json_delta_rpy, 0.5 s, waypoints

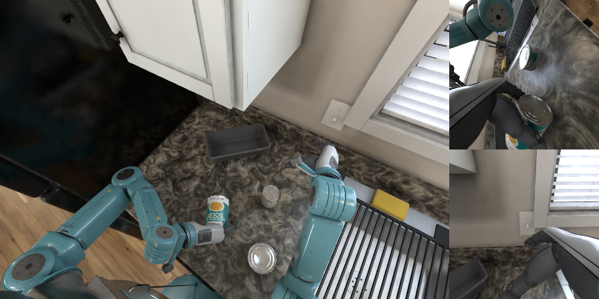R 705 -114 222, 28 61 -74, 93 -36 5, 96, tips 15 -12 123, 21 106 124, 4 106 125. L 417 17 54, 42 27 -87, -53 85 0, 94, tips 15 8 124, 21 -101 126, 4 -101 125. Camera 345 -144 755, 39 37 -84, 58 -81 -8

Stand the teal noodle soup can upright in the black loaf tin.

{"right": {"position": {"x": 0.0, "y": 0.1, "z": 0.1}}, "left": {"position": {"x": 4.6, "y": 1.9, "z": -14.3}, "thumb": {"thumb_x": 0.0, "thumb_y": -0.2, "thumb_z": 0.5}, "index": {"index_x": -0.1, "index_y": -0.3, "index_z": 0.1}, "middle": {"middle_x": 0.0, "middle_y": -0.2, "middle_z": 0.0}}}
